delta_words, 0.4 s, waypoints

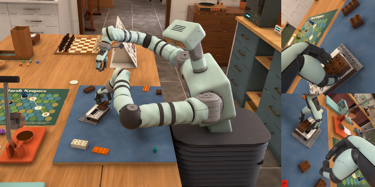R -187 606 1293, 0 100 0, -47 0 -88, 0, tips 15 31 91, 15 48 92, 5 36 62. L -160 704 1117, -1 100 0, 94 1 -34, 25, tips 13 -18 104, 20 -56 105, 5 -57 105. Base. Camera 775, 2 50 87, 100 -3 0

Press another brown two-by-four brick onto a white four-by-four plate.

R left 1 tipaway 0t500500500i500500500m500500500 L down 12 near 1 tipaway 0 close 15t504470489i498517494m499514494
